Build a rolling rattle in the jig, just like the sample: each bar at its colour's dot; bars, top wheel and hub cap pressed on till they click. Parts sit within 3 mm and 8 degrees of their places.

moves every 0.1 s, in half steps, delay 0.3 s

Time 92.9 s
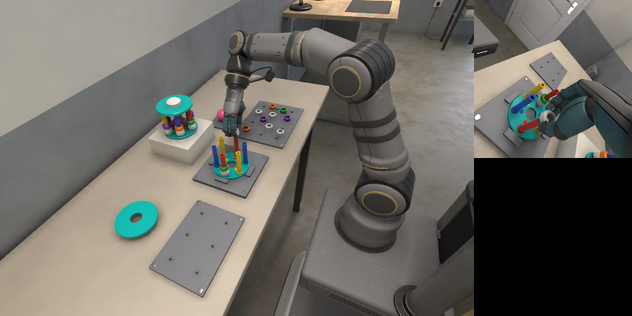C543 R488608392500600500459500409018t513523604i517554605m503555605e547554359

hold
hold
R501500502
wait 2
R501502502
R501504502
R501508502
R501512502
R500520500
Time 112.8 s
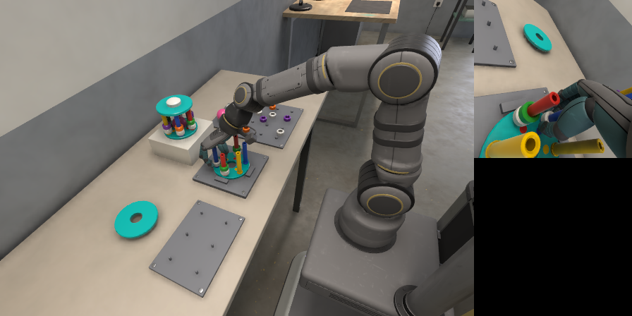C543 R473627381500600500400500490018t513523604i518551605m503555605e559548348

R501446502t500497500i500504500m500503500
R498414501t500495500i500509500m500505500
R502396505t500499500i500505500m500501500
R512404527t500496500i500507500m500504500
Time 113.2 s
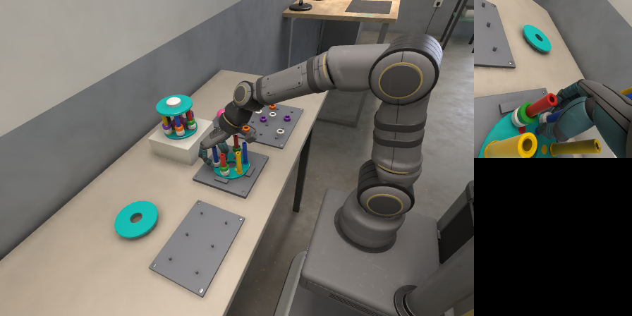C543 R473625381500600500400500490022t513521604i518553605m503558605e559548348

R527430554
R541464585
R551490602
R556510613i499501500
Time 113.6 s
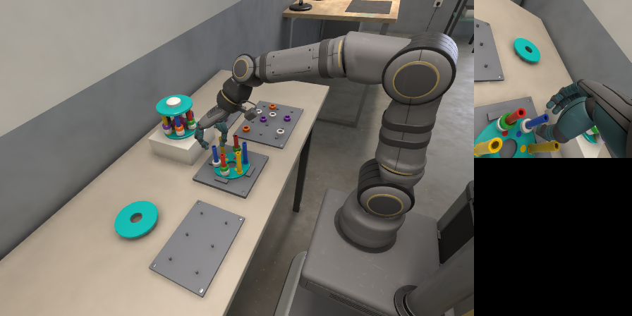C543 R474609383500600500400500490031t512517604i518561605m503561605e564548346

R557520617
R556534615
R555544611
R552554606
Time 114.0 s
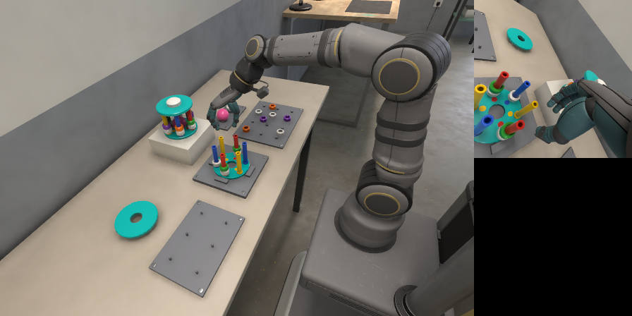C543 R482607400500600500400500490035t512515604i518563605m503563605e562548349

R547560595e456526553
R536562569
R521556541
R509538520
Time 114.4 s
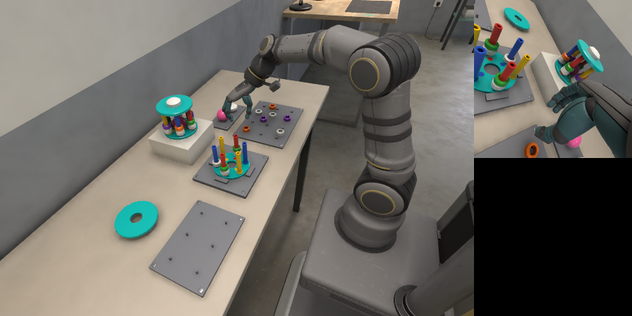C543 R492614419500600500400500490036t512515604i517563605m503563605e555551357

hold
hold
hold
R500500500
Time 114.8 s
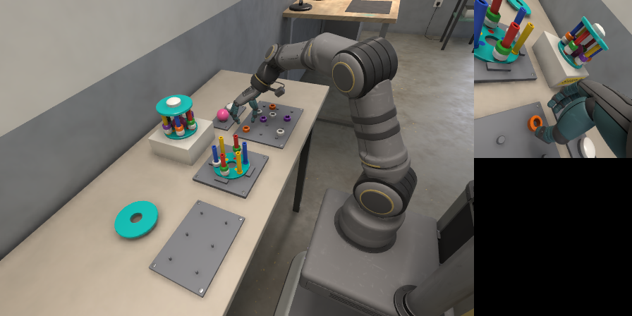C543 R495623426500600500400500490036t512515604i517563605m503563605e550554363

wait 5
R499516498
R499532498t500502500i500498500m501498500
R499542498t501504500
R500540500t500502500m500498500
R500528500t500505500i500495500m500495500
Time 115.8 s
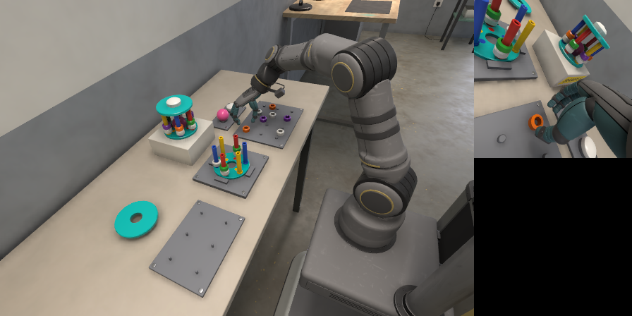C543 R495624426500600500400500490036t512515604i517563605m503563605e550554363

R500516500m500495500
Rt500504500i500495500m500495500
Rt500504500i500495500m500495500
Rt500504500i500495500m500496500
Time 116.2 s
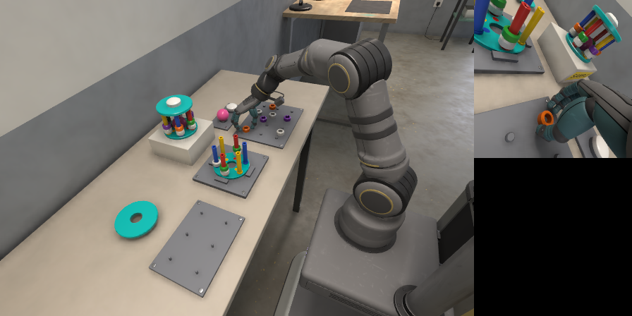C543 R495631426500600500400500490030t513518604i517561605m503561605e549555364

Rt500500499i501500500m500499500
Rt500504499i500498499m500499499
Rt500507498i500497499m500498499
R500488500m500498499
